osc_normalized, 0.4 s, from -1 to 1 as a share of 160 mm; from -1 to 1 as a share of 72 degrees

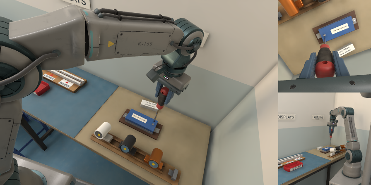R 435 -366 1044, 1 0 -100, 47 88 0, 32. Camera 65 -336 1433, 67 10 -73, 27 -96 12

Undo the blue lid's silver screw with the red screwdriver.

[-0.020, -0.015, 0.000, 0.009, 0.000, -0.684, 0.59]
